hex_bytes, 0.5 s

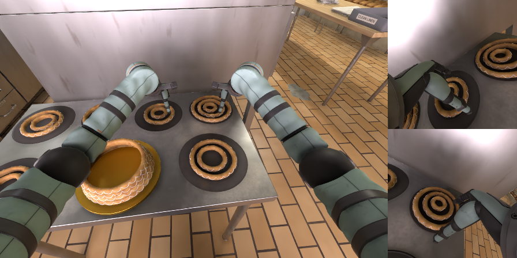R 104 416 538, -26 97 4, 13 -1 99, 59, tips 13 -11 103, 13 85 105, 5 37 62. L -101 416 540, 25 97 4, 12 1 -99, 61, tips 13 11 103, 12 -89 104, 5 -37 62. Base. Head 0 33. Camera 516, 0 73 69, 100 0 0

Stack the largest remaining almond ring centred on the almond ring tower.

7FA8027FE8008008004428008008008008008008008008008078008008008008003F3800800800800800800800800800B595A7788800800
